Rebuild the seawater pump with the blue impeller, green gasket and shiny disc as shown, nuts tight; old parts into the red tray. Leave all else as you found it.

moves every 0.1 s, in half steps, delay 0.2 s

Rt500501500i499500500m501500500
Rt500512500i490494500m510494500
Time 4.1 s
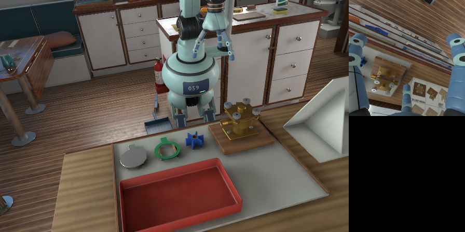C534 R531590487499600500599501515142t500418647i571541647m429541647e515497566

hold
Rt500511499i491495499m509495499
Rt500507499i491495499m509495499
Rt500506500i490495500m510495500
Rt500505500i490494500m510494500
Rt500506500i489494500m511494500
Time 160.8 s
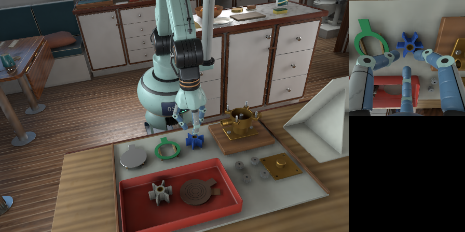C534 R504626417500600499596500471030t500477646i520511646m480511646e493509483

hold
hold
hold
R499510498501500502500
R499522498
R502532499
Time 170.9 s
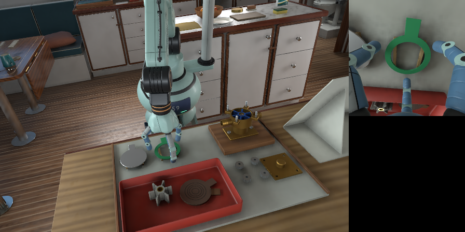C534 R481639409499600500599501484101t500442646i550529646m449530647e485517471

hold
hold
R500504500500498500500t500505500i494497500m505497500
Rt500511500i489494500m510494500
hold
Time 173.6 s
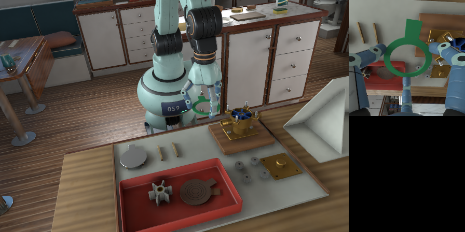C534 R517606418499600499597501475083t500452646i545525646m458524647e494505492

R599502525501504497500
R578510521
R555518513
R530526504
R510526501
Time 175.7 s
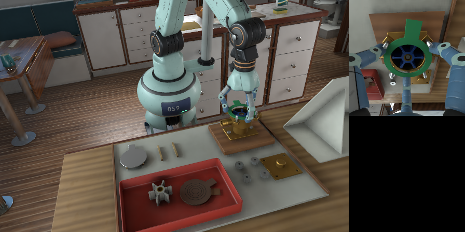C534 R544618424500600500595500469083t500452646i545525646m457524647e505510486

hold
Rt500504500i495496500m502498500
Rt500499500i500500501m500500501
Rt500498500i502501500m498501500
Rt500496500i504502500m497502500
Rt500490500i508504499m492505499
Rt500489500i508504500m494504500
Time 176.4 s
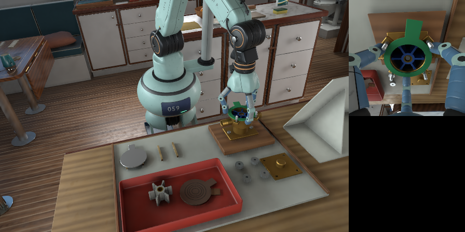C534 R544618424500600500595500469085t500450646i545526647m456524647e505510486

R500488500t500490500i505503500
R500470500t500497500i499500500
R496452500t500501500
R489444497t500503500
R466460492
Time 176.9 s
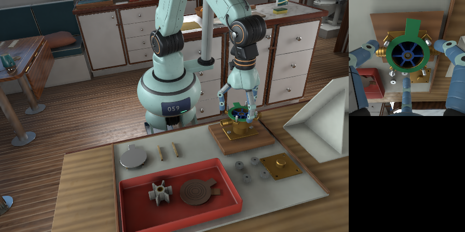C534 R544614424500600500595500469103t500439647i552530647m450529647e505509487

R442482486
R416494480502502499500
R398498476500504500500
R391500476500504500500
R391500476501504502500
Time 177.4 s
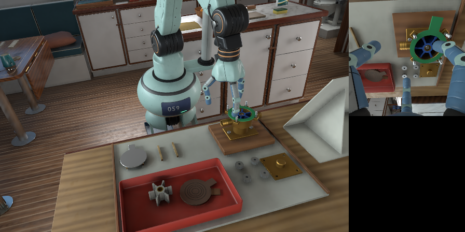C534 R529607420501600500595499468101t500441647i551529646m450529647e499506491

R390500474499504503500
R391500476499504503500
R391500476499506503500
R390500474498506501500
R390502474500504500500
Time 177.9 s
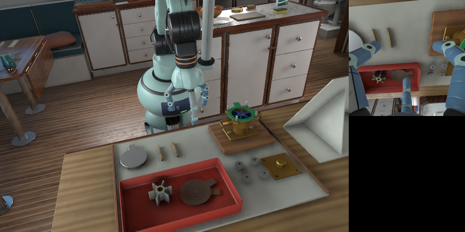C534 R499607414501600500593500464101t500441647i551529646m450529647e491505491

R391504476501504502500
R393518477499504503500
R399536478499504503500
R411558480499504503500
R423576481499504503500
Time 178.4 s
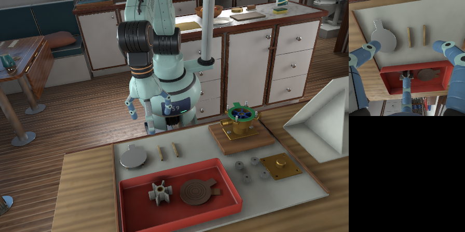C534 R470609408501600500592499460101t500441647i551529646m450529647e483508485

R438582484498504501500
R453578489
R475560496
R490540499
R500520500
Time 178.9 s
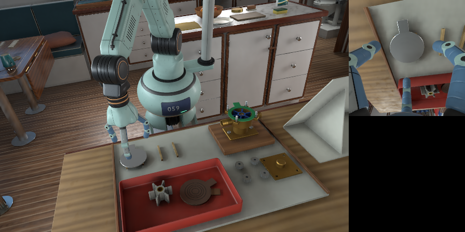C534 R452629404501600500591499458101t500441647i551529646m450529647e474517473

hold
hold
hold
R504510495
R508524493501500502500
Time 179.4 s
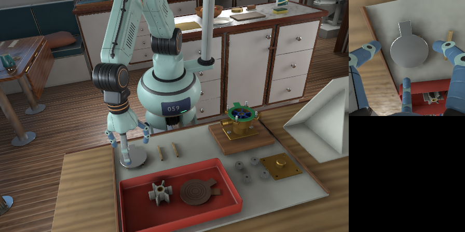C534 R452633404500600500591500458101t500441647i551529646m450529647e473519470

R508536493
R506542494
R503534496
R500520500
R500508500
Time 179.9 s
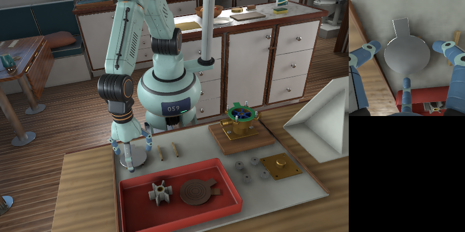C534 R453640403500600500591500458101t500441647i551529646m450529647e473522466

hold
Rm500501500
hold
Rt500505500i494497500m505498500
Rt500512500i489494500m510494500
Rm511494500
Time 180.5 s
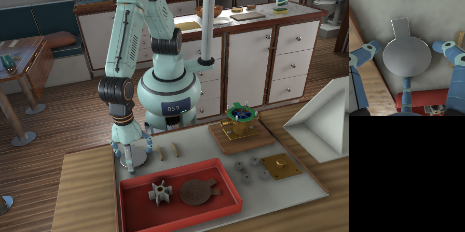C534 R453642402500600500591500458101t500441647i551529646m450529647e473523465

Rt500508500i489494500m511494500
Rt500493500i499500500m511494500
Rt500497500i495497500m502499500
Rt500501500i491494500m504498500
Ri490494500m506497500
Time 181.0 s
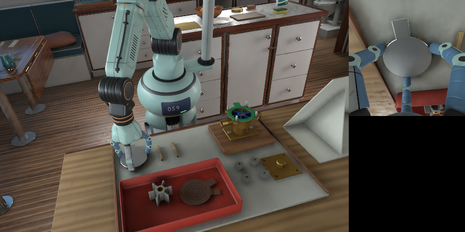C534 R453642402500600500591500458086t500448647i545526646m458524647e473523465

Rt500507499i488493499m509495499
Rt500506499i488493499m510495499
R498502501t500506499i488493499m510495499
R498492501
R500476500t500506500
R505448502
R514426504
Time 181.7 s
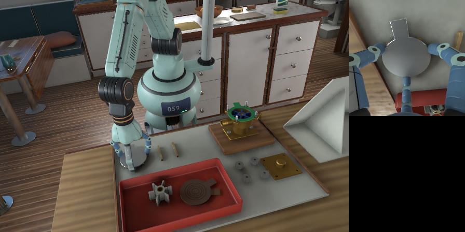C534 R453641403500600500591500458082t500449646i543525646m459523646e473523466

R532410508
R547404511500498500500
R560404513502496499500
R568414515502494499500
R584434520502494499500
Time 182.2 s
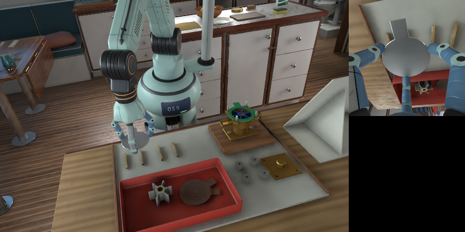C534 R460621404499600499591500458082t500449647i543524647m459523646e478514476

R598456524502494499500
R608478525502494499500
R609494524500494500500
R610500526500494500500
R610500526501494497500
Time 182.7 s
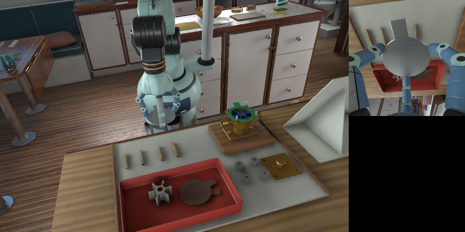C534 R483606409499600500593501463082t500449647i543524647m459523646e486507487

R610500526501496497500
R608500525501496497500
R610500526502494499500
R611500528502494499500
R609500527
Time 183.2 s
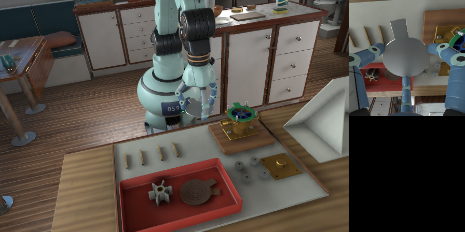C534 R513606416499600500595501467082t500449647i543524647m459523646e494505491

R605502524501498497500
R584508520
R561516515499498498500
R532524508
R513524502
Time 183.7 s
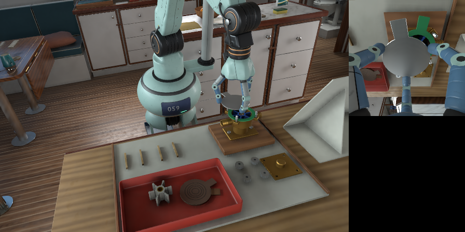C534 R540607422499600500596501470082t500449647i543524647m459523646e502507490

R500516500
hold
hold
hold
R501502502502498499500i490493499m508495499
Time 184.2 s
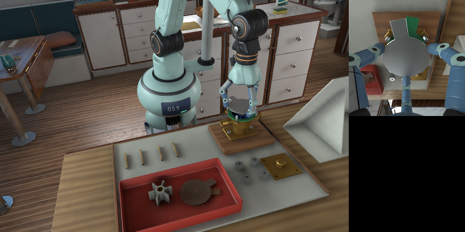C534 R544612423500600500596500471082t500449647i543524647m459523646e504509488

R501504502
R500504500500498500500
R500504500
R501508502
R500512500
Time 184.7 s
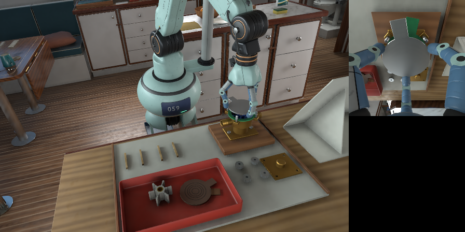C534 R545613423500600500596500472082t500449647i543524647m458522646e505509488

R500516500
R500518500
R500518500
R498514501
R498508501
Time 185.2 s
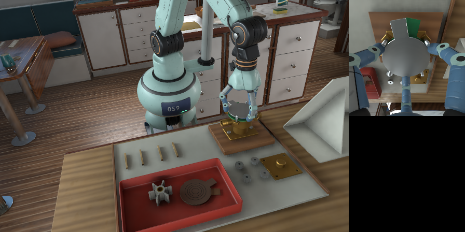C534 R545617424500600500596500472082t500449647i543524647m458522646e505510486

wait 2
R500502500t500505499i493495499m507497499
Rt500502500i498498500m502499500
Rt500499500i501501500m499501500
Rt500497500i503502500m497502500
Rt500495500i504502500m496502500
R500498500t500491500i508505500m491506500
R500492500t500494500i506504500m493505500
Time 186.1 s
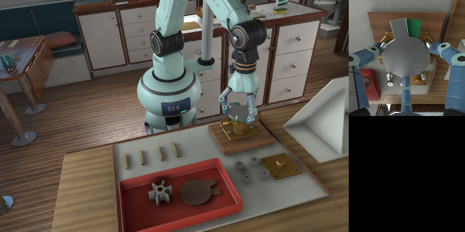C534 R545618424500600500596500472086t500447647i544525647m457523646e506510486

R500484500t500498500
R500470500i501501500m499502500
R500462500
R500466500t500501500
R500478500
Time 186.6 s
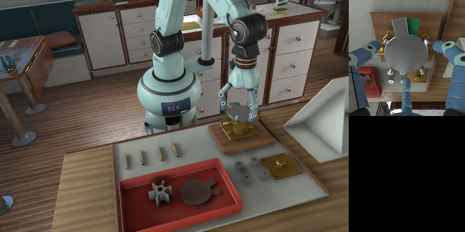C534 R545614424500600500596500472101t500441647i551529647m449529646e505509487

hold
R500498500
hold
hold
R501492497t500512500i490494500m510494500
R505486493
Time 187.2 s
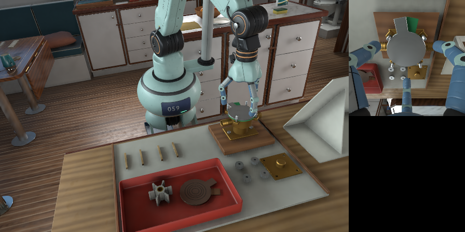C534 R545610424500600500596500472101t500442647i551529647m449529647e504508489

R513488479i490494500m510494500
R523492462t500505500i490494500m510494500
R532498446t500510500i490494500m510494500
R539500435t500511500i489494500m510494500
R544502427t500512500i489494500m511494500
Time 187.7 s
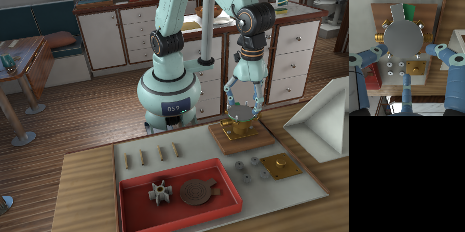C534 R548607418500600500596500472073t500454647i538522647m462522647e506510486

R546502426t500509500i493496500m506496500
R543510428t500504499i495497499m505497499
R540520432499502498500t500504500i496498500m504498500
R535538439t500503499i496498499m504498499
R531556449t500506499i493496498m507496498
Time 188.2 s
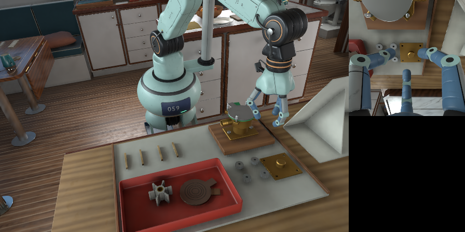C534 R560608398500600501596501472046t500468646i526515646m473515646e515524471

R524570461t500501500i499499500m501499500
R519576471t500503500i496497499m504498499
R511570483t500499501i503502501m497502501
R506558490
R502538495i503502501
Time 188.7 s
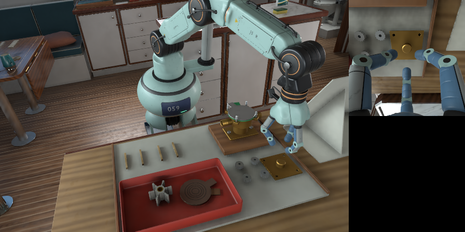C534 R566625387500600501596500471035t500473646i521512646m478512645e523543459

R501524497
R500512500
hold
R501498502500502500500
hold
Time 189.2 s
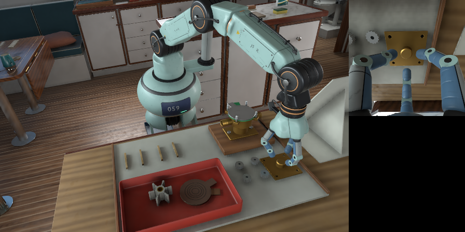C534 R567633386500600501596500471040t500472647i524514647m476514646e524548457

R500500500
R499502498
R499508498
R499518498498498501500
R497528499
R498532501
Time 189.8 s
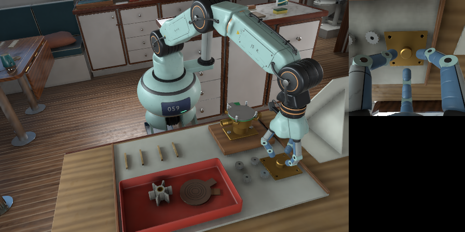C534 R567633386500600501596500471040t500472647i524514647m476514646e524548457

R499528498
R500518500
R500508500
hold
hold
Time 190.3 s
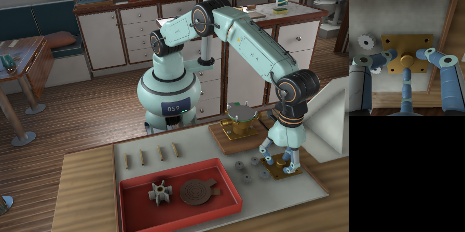C534 R566640385500600500596500471040t500472647i524514647m476514646e525550456

Rt500512500i490494500m509495500
hold
Rt500512500i490494500m510494500
Rt500503500i498499500m504498500
Rt500502499i498498499m501500500
Rt500512494i486491492m512493493
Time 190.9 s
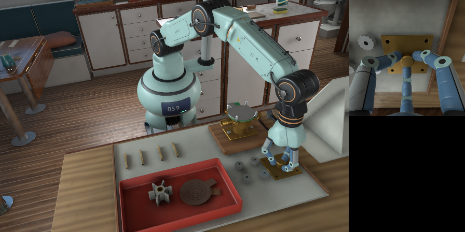C534 R566640386500600500596500471023t500481647i517510647m483510646e525550456

Rt500521488i474485483m524486484
Rt500527484i467481475m531482477
R501490497m530483478
R502472499
R499440503
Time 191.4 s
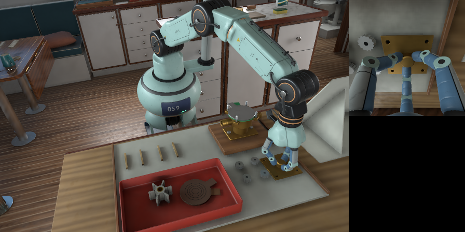C534 R566640386500600500596500471019t500483646i516509646m485509646e525550456

R496412509
R490398515
R484394525
R477402540
R468416554
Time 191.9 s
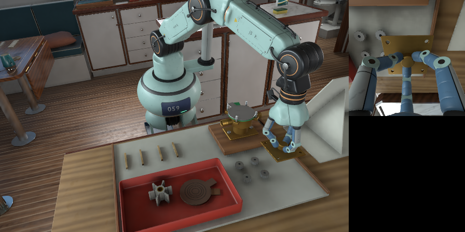C534 R565621388500600500596500471019t500484646i516510646m485509646e523542460

R457442572
R449470585
R444488593
R444494593
R451498582
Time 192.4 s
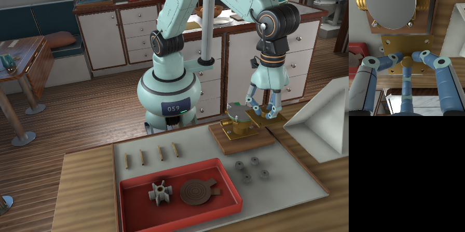C534 R555606406500600499596500471019t500484646i516510646m485509646e513520475

R460500568
R475510541
R487516518
R497510506
R499502503
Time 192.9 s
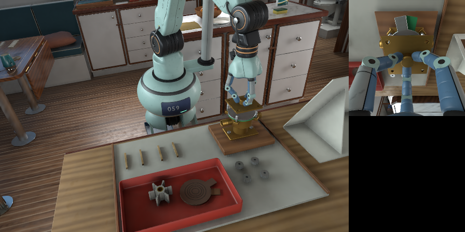C534 R544607424500600499596500471019t500484646i516510646m485509646e503507490

hold
hold
R499500498
R499502498
R499502498500502500500
